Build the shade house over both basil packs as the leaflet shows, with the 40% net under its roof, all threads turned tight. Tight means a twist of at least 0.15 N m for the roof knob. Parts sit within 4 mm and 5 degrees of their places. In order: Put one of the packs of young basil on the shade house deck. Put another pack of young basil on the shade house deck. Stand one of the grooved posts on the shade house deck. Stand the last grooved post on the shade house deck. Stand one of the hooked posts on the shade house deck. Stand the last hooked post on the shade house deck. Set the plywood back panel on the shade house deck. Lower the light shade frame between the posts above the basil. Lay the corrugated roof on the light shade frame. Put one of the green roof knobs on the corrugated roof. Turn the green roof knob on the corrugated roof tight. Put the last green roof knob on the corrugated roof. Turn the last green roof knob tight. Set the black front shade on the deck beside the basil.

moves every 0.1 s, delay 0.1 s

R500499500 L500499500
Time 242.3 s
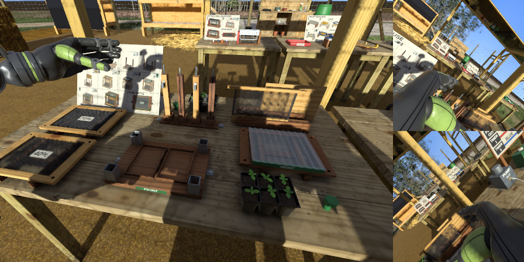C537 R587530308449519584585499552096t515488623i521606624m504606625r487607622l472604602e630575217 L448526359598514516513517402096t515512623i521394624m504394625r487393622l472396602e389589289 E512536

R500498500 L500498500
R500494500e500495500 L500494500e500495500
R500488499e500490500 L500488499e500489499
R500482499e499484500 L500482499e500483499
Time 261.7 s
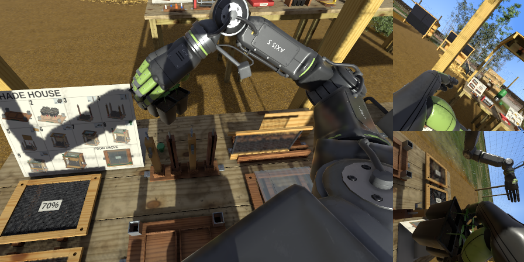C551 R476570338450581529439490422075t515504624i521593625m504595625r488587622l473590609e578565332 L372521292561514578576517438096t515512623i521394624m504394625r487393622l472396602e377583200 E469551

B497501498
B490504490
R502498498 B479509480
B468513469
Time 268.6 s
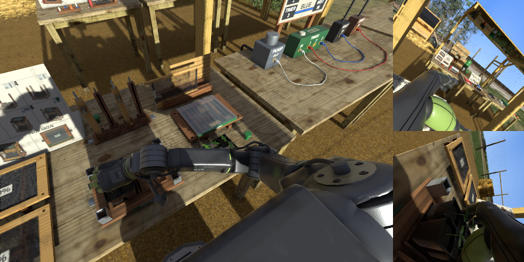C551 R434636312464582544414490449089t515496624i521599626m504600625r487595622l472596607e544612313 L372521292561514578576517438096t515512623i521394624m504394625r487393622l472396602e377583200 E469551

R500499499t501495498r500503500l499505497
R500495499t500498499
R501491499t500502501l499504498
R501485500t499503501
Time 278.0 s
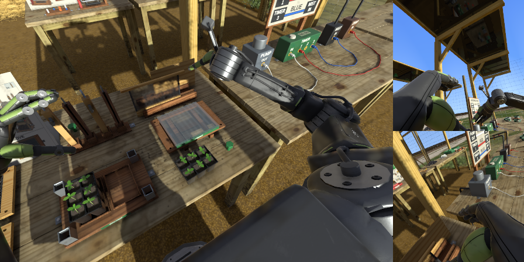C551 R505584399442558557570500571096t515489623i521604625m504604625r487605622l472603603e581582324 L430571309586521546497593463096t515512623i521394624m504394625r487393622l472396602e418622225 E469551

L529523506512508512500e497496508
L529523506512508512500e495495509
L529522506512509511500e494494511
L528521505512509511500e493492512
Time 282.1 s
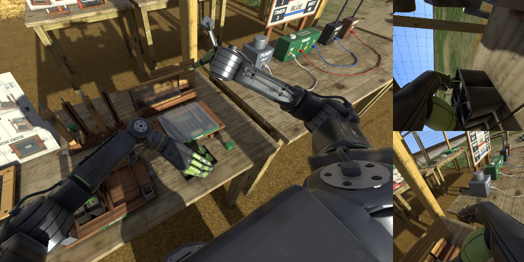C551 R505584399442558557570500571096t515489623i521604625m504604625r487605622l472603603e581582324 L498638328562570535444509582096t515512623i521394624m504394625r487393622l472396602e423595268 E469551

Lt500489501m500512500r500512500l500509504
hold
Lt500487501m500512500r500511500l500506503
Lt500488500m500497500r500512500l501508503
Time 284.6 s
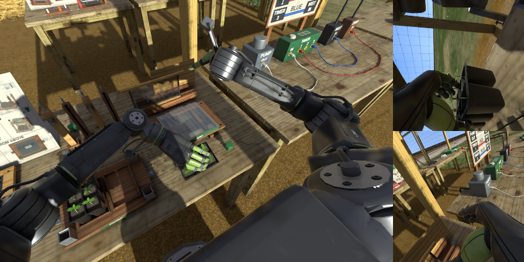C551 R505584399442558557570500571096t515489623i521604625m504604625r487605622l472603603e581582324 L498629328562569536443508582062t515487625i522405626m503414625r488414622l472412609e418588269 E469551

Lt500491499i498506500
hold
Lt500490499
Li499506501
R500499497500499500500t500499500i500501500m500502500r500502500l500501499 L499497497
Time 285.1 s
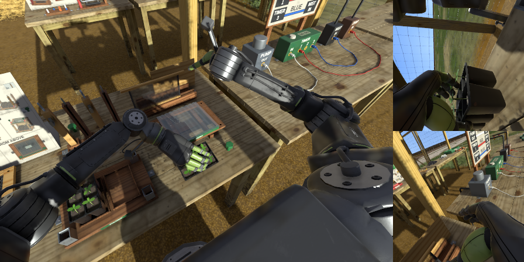C551 R505584399442558557570500571096t515489623i521604625m504604625r487605622l472603603e581582324 L497628328562569536443508582063t516488624i521405625m504414625r488414622l472412609e418588269 E469551

R500504487501495500500 L494490489
R500511477502491500500t500499500i500501500 L488482481
R500516469503487499500 L483475473t500489499
R500519465503483499500 L480471468
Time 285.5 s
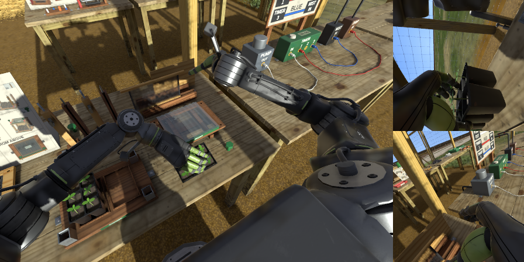C551 R505587394438557554565499576096t515488623i521605624m504606625r487607622l473601604e586581321 L495625324562569536443508582063t516488624i522405625m504414625r488414622l472412610e413588266 E469551

R500521465503482499500 L478469466e467490481
R499521467502482499500 L479469466499501500500e469488481
R498520468502482499500 L478469467e471487480
R498518470502482498500 L478470467
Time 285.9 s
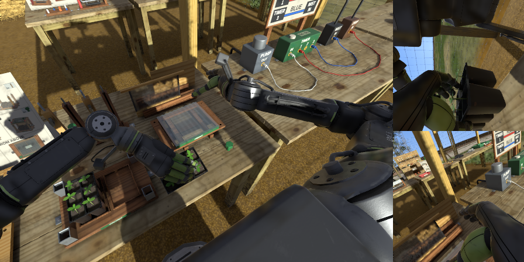C551 R504596380427556539543494590096t515488623i521606624m504606625r487607622l473601604e600574312 L486612310562569536443508582063t516488624i522405625m504414625r488414622l472412610e398584258 E469551

R498518470502482498500 L478468467
R498517469502482497500 L479469466
R499515469502482497500 L479469466499500499500
R499515469502482497500 L478469467e478486473
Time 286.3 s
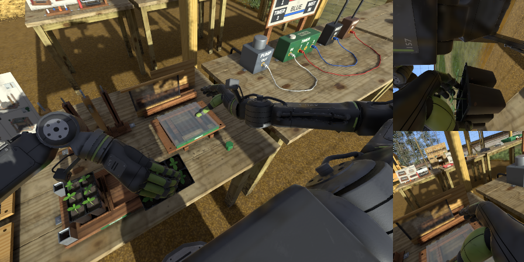C551 R503604366421558520518490598096t515488623i521606624m504606625r487607622l473601604e606565307 L477599296562570536443508582063t516488624i522405625m504414625r488414622l472412610e387579247 E469551

R498515468502482496500 L478469467e480482474
R498514468502482496500 L478469467e481483472
R499514469503483496500 L478469467e484483472
R499514469503483496500 L479469467
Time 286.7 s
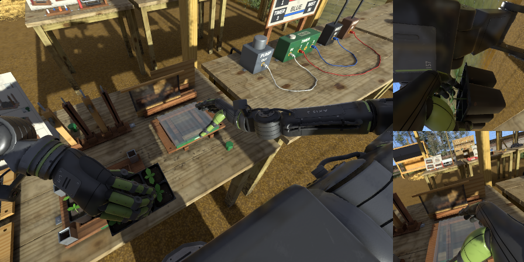C551 R502611353421562500490486599096t515488623i521606624m504606625r487607622l473601604e609558306 L467586282562570536443508582063t516488624i522405626m504414625r488414622l472412610e378573235 E469551

R499514469503483495500 L479469467
R500515471503483495500 L479470468
R500513477502486496500 L483475473
R499509484502490497500 L487481481
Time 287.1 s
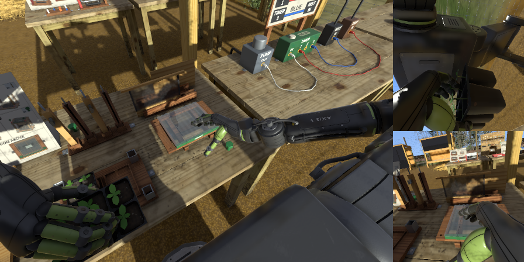C551 R502618339428568484464483592096t515488623i521606624m504606625r487607622l473601604e609556306 L458573268562570536443508582063t516488624i522405626m504414625r488414622l472412610e372566221 E469551

R499504492501495499500 L493489490
R500501497500498500500
hold
hold
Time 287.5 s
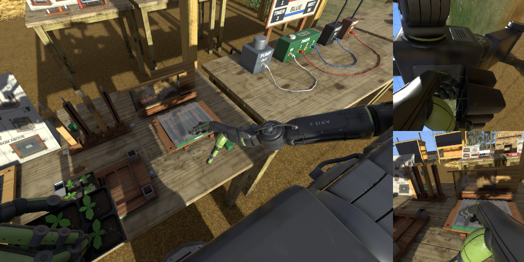C551 R502621335432570478455483588096t515488623i521606624m504606625r487607622l473601604e609557306 L455568263562570536444508582063t516488624i522405625m504414625r488414622l472412610e371564216 E469551

hold
hold
L500499498
R499498498
hold
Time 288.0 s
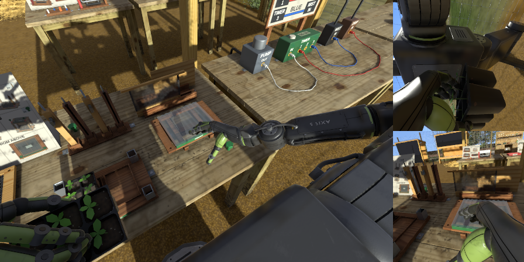C551 R502621335432570478455483588096t515488623i521606624m504606625r487607622l473601604e609557306 L455568263562570535444509582063t516488624i522405626m504414625r488414622l472412610e371564217 E469551

hold
hold
L497503508500495500500
L494508518500489500500e499500493
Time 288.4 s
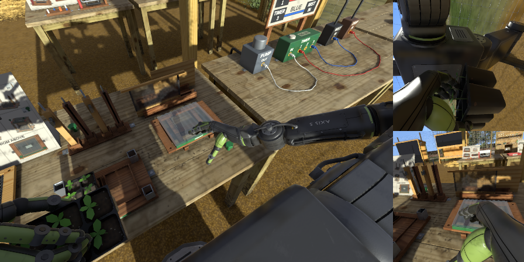C551 R502621335432570478455483588096t515488623i521606624m504606625r487607622l473601604e609557306 L455568264562570536443509582063t516488624i522405625m504414625r488414622l472412610e371564216 E469551

L492513524500485500500e499501491
L491516526500483500500e500504491
L492519526500482500500e500504491
L493520525501482500500
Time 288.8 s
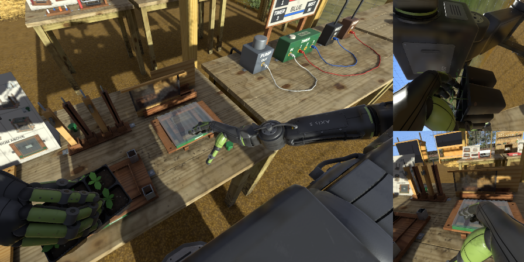C551 R502621335432570478455483588096t515488623i521606624m504606625r487607622l473601604e609557306 L451575276552570549426509566063t516488624i522405626m504414625r488414622l472412610e371565213 E469551

L494520523501481500500
L494520522500481500500
L495520521500482500500
L495520520500482500500
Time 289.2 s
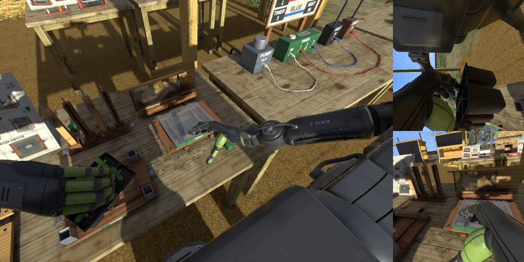C551 R502621335432570478455483588096t515488623i521606624m504606625r487607622l473601604e609557306 L447585287537570561410509543063t516488624i522405626m504414625r488414622l472412610e371567210 E469551

L495520518500481500500
L495520517501481500500
L495521516501481500500
L495522516500481500500
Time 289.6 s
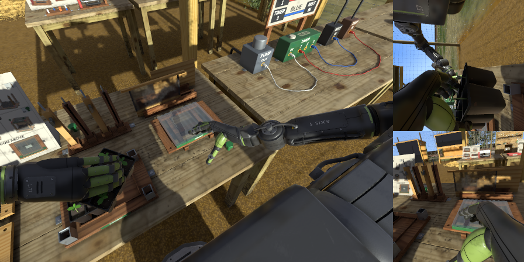C551 R502621335432570478455483588096t515488623i521606624m504606625r487607622l473601604e609557306 L444594296518570569402509517063t516488624i522405625m504414625r488414622l472412610e371569208 E469551

L495523515500482500500
L496523514500482501500
L496524513500481501500
L497525512501482500500
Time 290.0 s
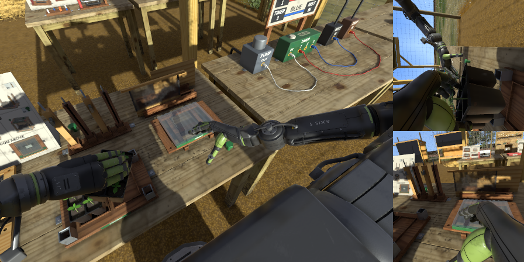C551 R502621335432570478455483588096t515488623i521606624m504606625r487607622l473601604e609557306 L441605304498571571401509489063t516488624i522405625m504414625r488414622l472412610e372573209 E469551

L496526511501482500500
L496526511501481500500
L497525509501481500500
L498523507500482500500
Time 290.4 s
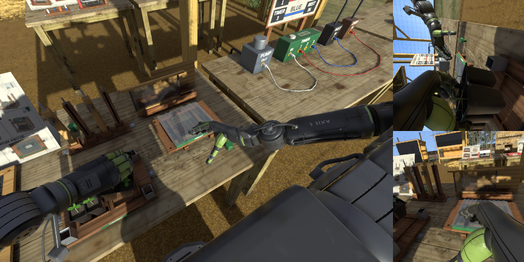C551 R502621335432570478455483588096t515488623i521606624m504606625r487607622l473601604e609557306 L438617309479571568408509462063t516488624i522405626m504414625r488414622l472412610e377585211 E469551

L499517505500485500500
L499510503501488500500
R500499499 L499504501501493500500
hold
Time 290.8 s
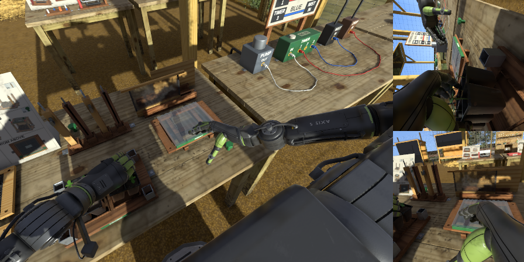C551 R502621335432570478455483588096t515488623i521606624m504606625r487607622l473601604e609557305 L437625311466571562418509444063t516488624i522405626m504414625r488414622l472412610e384597212 E469551

hold
hold
L497503499502500499500
L493507499503500497500
L492508498503501496500
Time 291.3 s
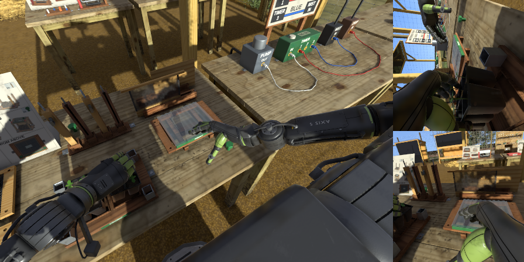C551 R502621335432570478455483588096t515488623i521606624m504606625r487607622l473601604e609557305 L437625311466570562418510444063t516488624i522405625m504414625r488414622l472412610e385599211 E469551

L494508497503501496500
L496507497503500496500
L498507497503500496500
L498506498502500497500
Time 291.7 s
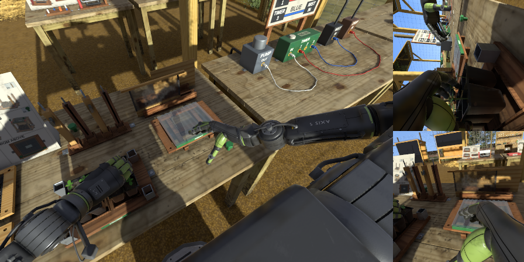C551 R502621335432570478455483588096t515488623i521606624m504606625r487607622l473601604e609557306 L434629311470569566418517445063t516488624i522405626m504414625r488414622l472412610e385599206 E469551

L498506498502500498500
L499503498
L499501498500500499500
hold
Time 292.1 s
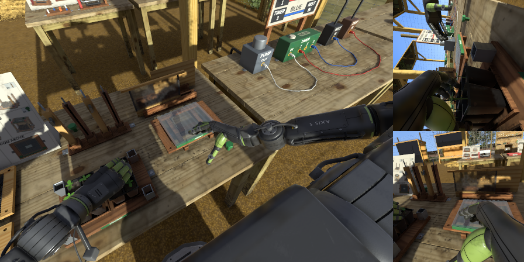C551 R502621335432570478455483588096t515488623i521606624m504606625r487607622l473601604e609557306 L434632311473568568419522445063t515488624i521405625m503414625r488414622l472412610e386600203 E469551

L500500499500500500500
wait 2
Lt500492499i499504500m501503500
Lt500497500i500501500m500501500
Lt500501500i500499500m500499500r500499500l500499500
Lt500503500i500497500m500497500r500496500l500497499
Lt500505500i500498501m500495500r500494500l500495498
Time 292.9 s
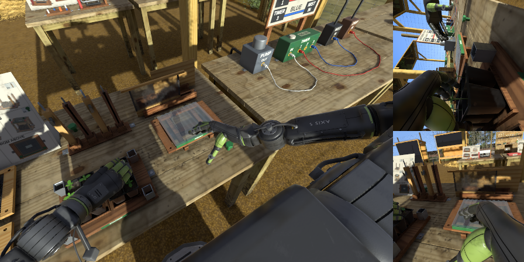C551 R502621335432570478455483588096t515488623i521606624m504606625r487607622l473601604e609557306 L433632311473569568419522445064t515489624i521405625m503414625r488414622l472412609e386600203 E469551

Lt500513500i500495501m501491500r500493500l500494498
Lt500512500m501494500
Li501494499
Lt500506500i500499500
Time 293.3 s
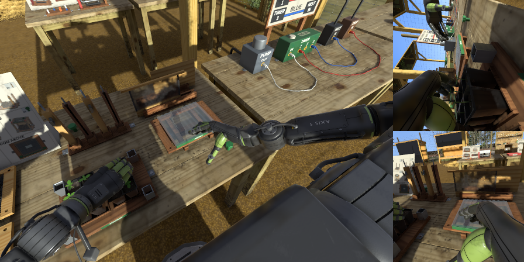C551 R502621335431570478455483588096t515488623i521606624m504606625r487607622l473601604e609557306 L434632311473569568419522446080t515498625i521400626m504405625r487406622l472407608e386600203 E469551

Lt501505499i500504500
Li500508500
L498499498t501504499
L498499498t501505499i500503500
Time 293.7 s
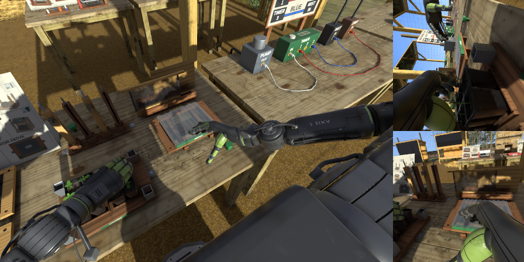C551 R502621335431570478455483588096t515488623i521606624m504606625r487607622l473601604e609557306 L434632311473569568419522446080t514500625i521403626m504405625r487406622l472405607e386600203 E469551

L498498498t501505499i500502500
L498496498
L498494498
L498491498
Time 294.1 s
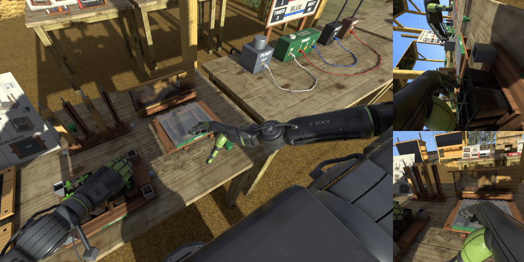C551 R502621335431570478455483588096t515488623i521606624m504606625r487607622l473601604e609557305 L434631311473569567419522445081t515501624i521406625m504405625r487406622l472405607e385599203 E469551

L499486499t501503499
L500481499t501502500
L499479499t500501500
L499479499t499497501
